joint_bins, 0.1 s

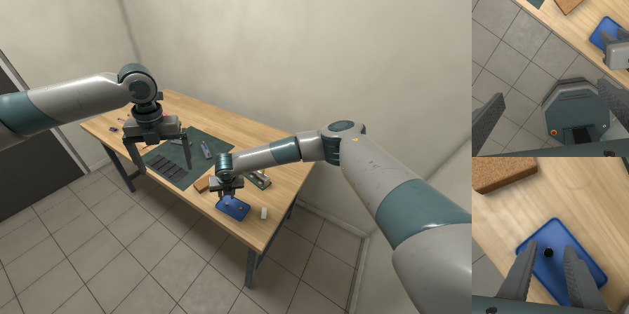R joints 79 19 -109 94 -118 67 -95, 638 -53 57, 25 -1 -97, 0 -100 1, 36. L joints 93 32 -84 105 94 -96 73, 583 131 321, 0 0 -100, 0 -100 0, 128. Torso joints 809. Camera 140 -13 741, 73 -12 -67, -16 -99 0

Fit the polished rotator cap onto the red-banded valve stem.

128 128 128 128 128 128 128 72 128 128 128 128 128 128 128 255 128
